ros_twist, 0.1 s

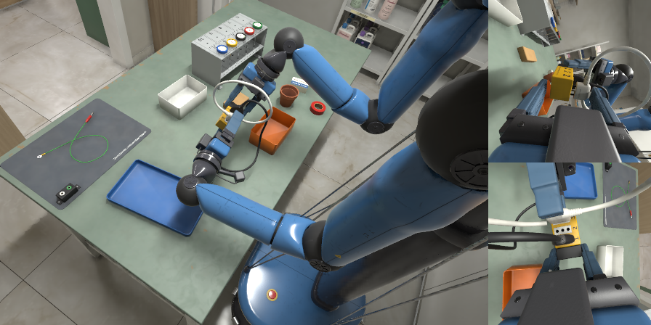R 461 -67 978, 33 46 -83, 90 11 41, 45. L 444 1 977, 12 -99 4, -41 -1 91, 85. Base. Camera 219 504 1584, 18 -55 -81, -87 -47 13

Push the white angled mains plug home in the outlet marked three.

right_twist: {linear: {x: 0.000, y: 0.000, z: 0.000}, angular: {x: 0.00, y: 0.00, z: 0.00}}
right_gripper: {position: 0.035}
left_twist: {linear: {x: 0.002, y: -0.004, z: -0.007}, angular: {x: 0.00, y: 0.00, z: 0.00}}
left_gripper: {position: 0.045}
cmd_vel: {linear: {x: 0.000, y: 0.000}, angular: {z: 0.00}}
